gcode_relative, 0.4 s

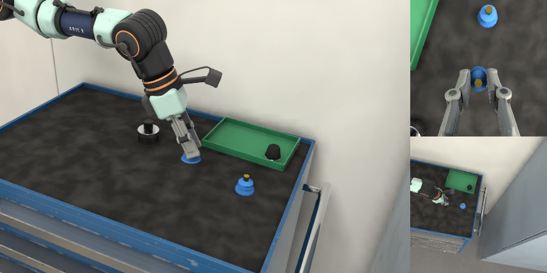R 389 5 80, 40 14 -91, 34 -94 1, 22. Base. Camera 653 -614 502, -31 80 -51, 92 39 6

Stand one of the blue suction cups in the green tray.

G91 G1 X11.4 Y93.2 Z-4.2 A0.0 B-0.3 C9.6 S19.3
